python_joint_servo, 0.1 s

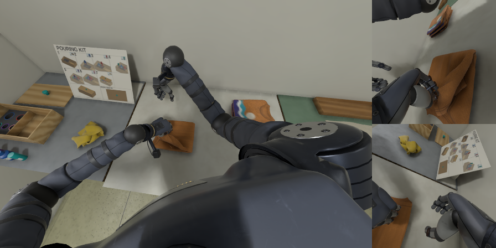R joints 36 10 -20 102 -150 109 172, 530 -117 169, -19 -15 -97, 76 61 -24, 46, tips 15 16 124, 21 78 126, 4 78 125, -13 78 122, -28 80 109. L joints 44 27 -78 111 34 -52 3, 414 -53 49, 22 -3 -97, -24 97 -8, 0, tips 17 -45 122, 21 -58 125, 4 -55 124, -13 -52 121, -27 -54 109. Torso joints 744. Base. Head -25 60. Camera 111 -28 639, 45 -21 -87, -42 -91 0
right.servo_j([0.635, 0.169, -0.352, 1.772, -2.620, 1.895, 3.009])
right.gripper.move(0.046)
right.move_thumb(0.015, 0.016, 0.124)
right.move_index(0.021, 0.078, 0.126)
right.move_middle(0.004, 0.078, 0.125)
right.move_ring(-0.013, 0.078, 0.122)
right.move_little(-0.028, 0.080, 0.109)
left.servo_j([0.763, 0.475, -1.368, 1.937, 0.598, -0.907, 0.052])
left.gripper.move(0.000)
left.move_thumb(0.017, -0.045, 0.122)
left.move_index(0.021, -0.058, 0.125)
left.move_middle(0.004, -0.055, 0.124)
left.move_ring(-0.013, -0.052, 0.121)
left.move_little(-0.027, -0.054, 0.109)
torso.move(0.744)
base.move(0.000, 0.000, 0.000)
head.move(-0.437, 1.049)

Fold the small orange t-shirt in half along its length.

right.move_thumb(0.015, 0.017, 0.124)
right.move_index(0.021, 0.077, 0.126)
right.move_middle(0.004, 0.077, 0.125)
left.servo_j([0.738, 0.494, -1.349, 1.967, 0.564, -0.896, 0.084])
left.move_thumb(0.017, -0.057, 0.116)
left.move_index(0.021, -0.047, 0.121)
left.move_middle(0.004, -0.053, 0.122)
base.move(0.000, 0.000, 0.001)
